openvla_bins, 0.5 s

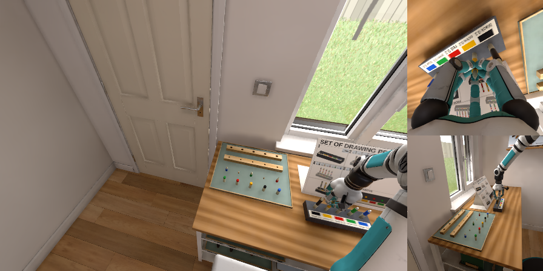R 568 294 764, 0 73 68, 13 -68 72, 6, tips 0 -12 146, 11 -3 147, 5 9 146, -6 8 147, -10 -5 146. Base. Camera 845, 0 -73 -68

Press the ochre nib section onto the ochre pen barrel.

128 124 125 128 128 128 14 128 117 134 144 123 138 137 141 137 119 142 138 115 123 137 128 128 128
